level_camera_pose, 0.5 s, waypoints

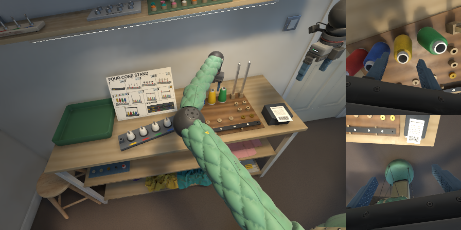R 499 431 552, 0 100 0, 92 0 40, 110. L 186 720 843, 0 100 0, 92 0 -39, 58. Base. Camera 855, -8 75 66, 99 11 0
R625608388500600500592500540110 L546680461500600500592500461058 B500500500

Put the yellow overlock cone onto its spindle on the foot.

L546692461
